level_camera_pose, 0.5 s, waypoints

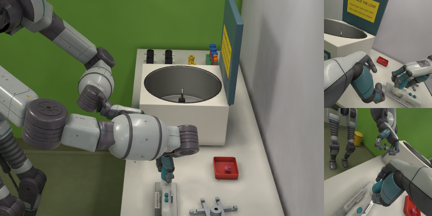R 43 1120 1364, 1 100 2, -34 -1 94, 44, tips 21 26 153, 30 90 154, 5 90 154. L -46 1070 1498, 44 61 -66, -83 0 -56, 24, tips 24 -28 133, 25 -89 135, 9 -54 93. Base. Camera 1215, 1 53 85, 100 -3 0
R511780591501600502466499594044t500500500i500500500m500500500 L488768625544561434417500444024t500500500i500500500m500500500 B500500500

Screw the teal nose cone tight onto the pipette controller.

R511780591500600500404500528038t500501500i500496500m500495500 L488767625544561434417500444024m500500499
